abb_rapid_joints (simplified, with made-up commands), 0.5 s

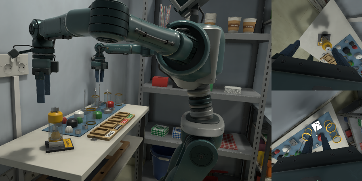R joints 89 34 -90 51 -90 90 -143, 610 -313 171, -1 0 -100, -33 -94 0, 28. L joints 111 65 -112 93 -81 87 -123, 468 386 212, 0 0 -100, 51 -86 0, 110. Torso joints 461. Base. Camera -21 978 369, 28 -94 -18, -96 -29 5
T_ROB_R: MoveAbsJ [89.1,33.6,-89.6,51.1,-90.3,89.8,-143.1], v10, fine, tool0;
T_ROB_R: g_MoveTo 27.8;
T_ROB_L: MoveAbsJ [111.1,65.0,-111.7,93.3,-81.4,87.0,-122.8], v10, fine, tool0;
T_ROB_L: g_MoveTo 110.0;
Set_torso [461.0];
Set_base [0.0,0.0,0.0];

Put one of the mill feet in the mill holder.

T_ROB_R: MoveAbsJ [85.5,33.3,-90.1,50.6,-91.2,85.9,-143.3], v80, fine, tool0;
Set_base [-0.1,0.0,0.0];
